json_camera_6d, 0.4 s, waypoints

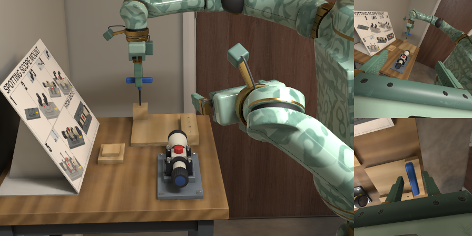R -111 -112 1727, 2 93 37, -3 -37 93, 44. L 91 -42 1016, -22 -19 96, 96 -20 18, 110. Base. Camera 666, -1 -93 -37
{"right": {"position": [-0.111, -0.112, 1.727], "rotation": [-0.999, 0.031, -0.020, -0.030, -0.372, 0.928], "gripper": 0.044}, "left": {"position": [0.091, -0.042, 1.016], "rotation": [-0.156, -0.962, -0.222, 0.963, -0.198, 0.182], "gripper": 0.110}, "base": [0.000, 0.000, 0.000]}

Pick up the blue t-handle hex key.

{"right": {"position": [-0.111, -0.089, 1.736], "rotation": [-0.999, 0.030, -0.021, -0.030, -0.371, 0.928], "gripper": 0.044}, "left": {"position": [0.091, -0.042, 1.015], "rotation": [-0.155, -0.962, -0.222, 0.963, -0.198, 0.182], "gripper": 0.110}, "base": [0.000, 0.000, 0.000]}
